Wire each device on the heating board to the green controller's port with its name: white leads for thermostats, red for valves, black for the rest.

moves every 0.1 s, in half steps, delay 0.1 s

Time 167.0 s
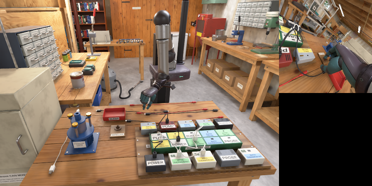C528 R506639468467591475444460427014t515526625i515567626m507543574r490541566l478539560e532516516

R434508515541464542500
R435512513541464542500
R437518513541464544500
R439528512541464542500
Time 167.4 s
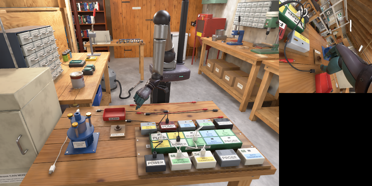C528 R496640470451586487467468411014t515526625i515567626m507543574r490541566l478539560e532517515

R445534513538464541500
R457542511536466538500
R468546509530472532500
R480552507523480524500
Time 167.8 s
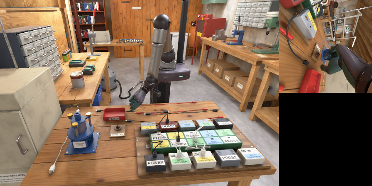C528 R484645472431572494497489401014t515526625i515567626m507543574r490541566l478539560e531522509

R488552504514488514500e488554459
R494546504e485546468
R499532504501498503500
hold
